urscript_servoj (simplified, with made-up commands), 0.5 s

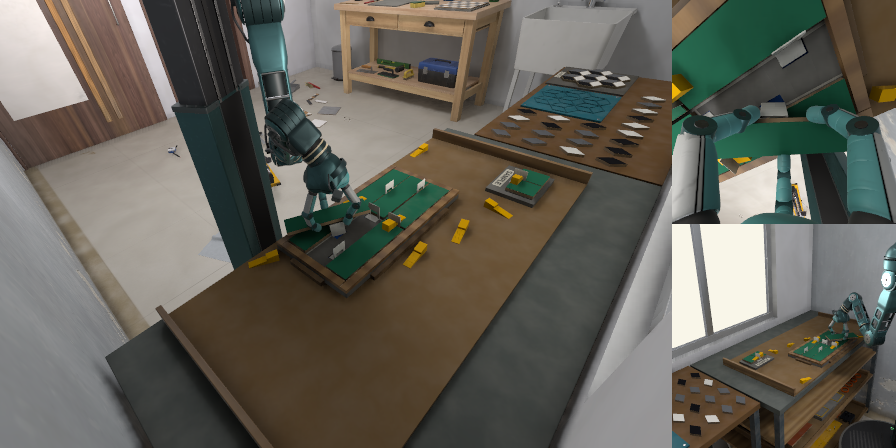R joints 60 10 125 37 -109 138, 300 -263 69, 0 -1 -100, -100 -4 0, 69, tips 0 -41 152, 34 19 151, -43 25 152. Torso joints 635. Base. Camera 521 -842 563, -26 72 -64, 96 28 -7
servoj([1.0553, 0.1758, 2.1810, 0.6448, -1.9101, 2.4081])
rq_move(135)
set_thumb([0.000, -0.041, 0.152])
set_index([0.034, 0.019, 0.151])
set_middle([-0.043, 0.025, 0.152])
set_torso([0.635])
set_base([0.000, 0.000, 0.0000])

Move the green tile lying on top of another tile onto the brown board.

servoj([1.0539, 0.2133, 2.2169, 0.6609, -1.9695, 2.4577])
rq_move(161)
set_thumb([0.000, -0.032, 0.149])
set_index([0.023, 0.013, 0.148])
set_middle([-0.024, 0.014, 0.148])
set_base([0.000, 0.000, -0.0001])
